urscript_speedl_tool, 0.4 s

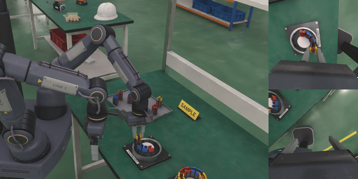R -98 714 809, 0 100 0, -5 0 -100, 110. L 54 865 1057, 0 100 1, -96 0 -27, 23. Base. Camera 980, 2 51 86, 100 -4 0

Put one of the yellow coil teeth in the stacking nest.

speedl(in_tool([0.000, 0.000, 0.000, 0.00, 0.00, 0.00]), a=5) # right
rq_move(0) # right
speedl(in_tool([0.002, -0.003, 0.053, 0.00, 0.00, 0.00]), a=5) # left
rq_move(255) # left
set_base([0.000, 0.000, 0.000])
